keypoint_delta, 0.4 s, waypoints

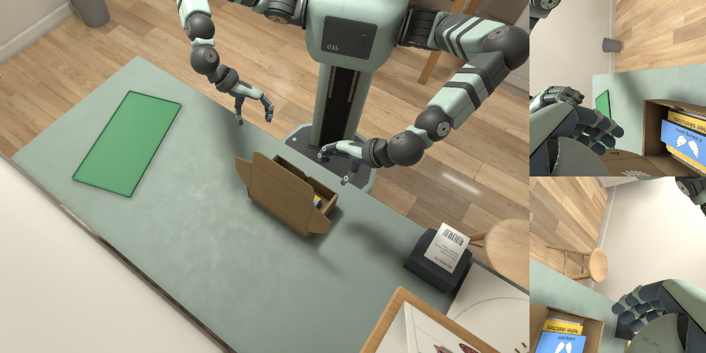R -51 810 622, 10 86 -50, 98 0 21, 60, tips 13 3 105, 18 75 105, 3 75 106, -10 76 102. L 151 809 462, -44 86 -26, 50 0 -87, 60, tips 13 -3 105, 18 -76 105, 3 -75 105, -11 -76 102. Base. Camera 1878, -2 88 48, 100 3 0

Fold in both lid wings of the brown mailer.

R504499498500501500500501500t500500500i500500500m500500500r500499500 L504501498499500505501499496t500500500i500500500m500500500r500500500 B523601411
